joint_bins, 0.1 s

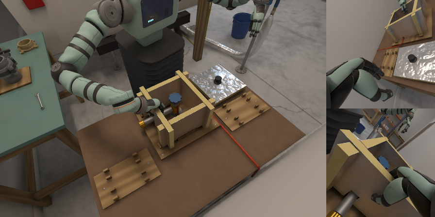R joints 31 70 -25 100 131 -82 -37, 442 -295 131, 0 6 -100, 15 99 6, 17, tips 12 26 104, 18 55 106, 2 55 106. L joints 27 59 8 119 117 -111 28, 437 302 251, 0 0 -100, -71 71 0, 36, tips 13 -15 105, 17 -64 106, 3 -64 105. Torso joints 238. Base. Camera 800 -486 725, -49 32 -81, 62 79 -6

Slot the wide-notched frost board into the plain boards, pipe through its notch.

128 128 128 128 128 128 128 44 127 125 129 128 128 128 128 128 128 132 126 121 130 127 129 128 132 128 132 128 128 124 128 128 125 128 128 128 128 128
